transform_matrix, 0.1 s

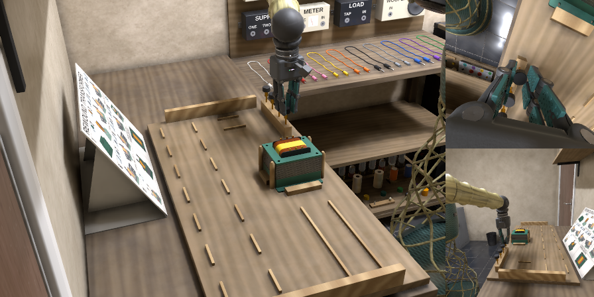R 584 -283 115, 0 0 -100, 99 -16 0, 21. Camera 1353 738 728, -41 -76 -51, -86 50 -5
matrix: 0.165 0.986 0.000 0.584 0.986 -0.165 -0.001 -0.283 -0.001 0.001 -1.000 0.115; gripper: 0.021

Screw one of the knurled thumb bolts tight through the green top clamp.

matrix: 0.165 0.986 0.000 0.584 0.986 -0.165 -0.001 -0.283 -0.001 0.001 -1.000 0.119; gripper: 0.012
